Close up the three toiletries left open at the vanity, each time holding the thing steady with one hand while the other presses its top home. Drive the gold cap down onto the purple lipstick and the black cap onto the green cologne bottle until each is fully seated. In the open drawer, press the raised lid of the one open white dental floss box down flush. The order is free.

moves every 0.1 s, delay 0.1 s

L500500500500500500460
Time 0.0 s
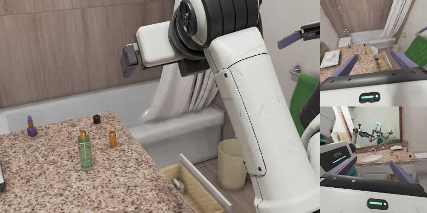C527 R599567487429507430437537568128e694604492 L502549393481550585595488528128e542577303

L498503503499499500460
L496508507499498500460
L492517515497495499500
L487525522495492499460
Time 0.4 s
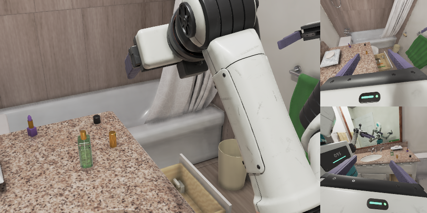C527 R599567487429507430437537568128e694604492 L500553397478552583594488533088e542576303

L484531528494491498460
L483534530494490498460
L482535531494489499460e486483504
L482535531494489499473e480479508
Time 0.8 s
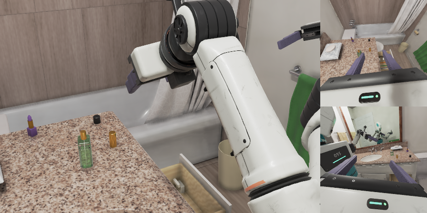C527 R599567487429507430437537568128e694604492 L492568410468560573588489547048e539569303

L483535531494489499500e475477512
L483535531494489499500
L482534531494489499500
L482535531494489498500
